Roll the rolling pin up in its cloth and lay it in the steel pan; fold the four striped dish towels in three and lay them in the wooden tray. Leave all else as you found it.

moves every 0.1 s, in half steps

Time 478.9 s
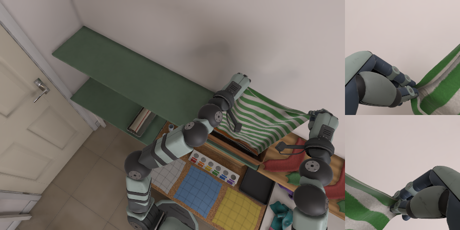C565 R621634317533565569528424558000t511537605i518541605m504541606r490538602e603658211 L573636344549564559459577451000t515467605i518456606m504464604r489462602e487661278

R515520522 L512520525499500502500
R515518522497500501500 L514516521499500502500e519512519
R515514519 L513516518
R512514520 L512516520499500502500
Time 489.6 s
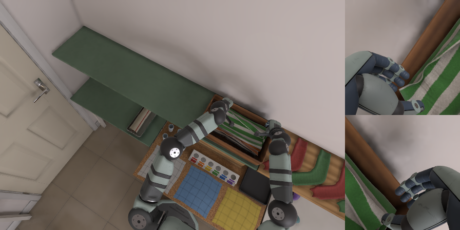C565 R635729340505599510543489590031t513517604i518562605m504561605r490559602e612687244 L586729365507599508436511424036t512485604i518436605m504437605r489437602e514687299

hold
Rt500501500i500499500
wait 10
L498498495
hold
hold
hold
R499474486500494500500 L501488489501506498500t500496500i500503500m500504500r500504500
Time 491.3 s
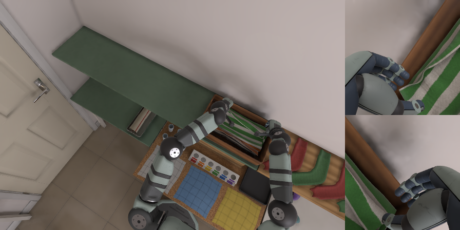C565 R635729340505599510543489590029t513518604i517560605m503561605r489561602e612687244 L586729365507599508436511424035t513485605i518436605m503437605r489436602e514687299

R499450477500488500500 L502478483501512498500t500494500i500504500m500505500r500505500
R500440466500486500500 L504474480503514499500i500504500m500505500r500505500
R501448460499486502500 L506480476503514499500t500495500i500504500m500505500r500505500
R505456453500486504500 L508492477501512498500t500495500i500504500m500505500r500505500
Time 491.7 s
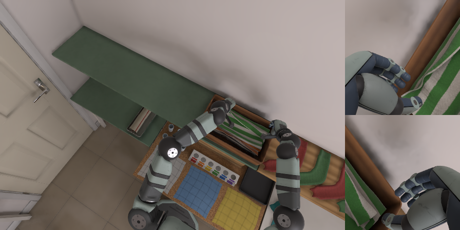C565 R636718334504599510535490593029t513518604i517560605m503561605r489561602e613681238 L588725362509599509430512430024t513479605i518441605m504442605r489442602e512685298

R508464447499484506500 L509500480501510498500i500504500m500505500r500505500
R510466444499484506500 L510504481501510498500t500496500i500504500m500506500r500505500
R508466443499484506500 L511504479502510496500t500495500i500504500m500506500r500505500
R507466440499484506500 L510504478501510498500t500495500i500504500m500506500r500505500
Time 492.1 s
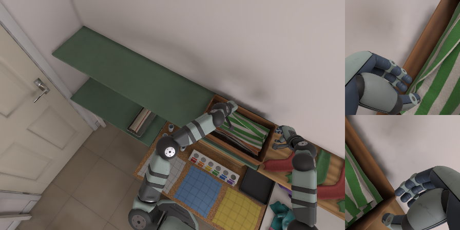C565 R638711324498600509524491597029t513518604i517560605m503561605r489561602e620676227 L590725358511599509425514436013t513473605i518446605m504449606r489448602e509685299

R506466442498484504500 L509502480501510498500t500495500i500504500r500504500
R508464443498484504500 L509502480501510498500i500504500r500503500
R508466443499484506500 L509504480501510498500i500504500
R507466445499484506500e514496474 L509504480501510498500t500497499i500501500m500501499
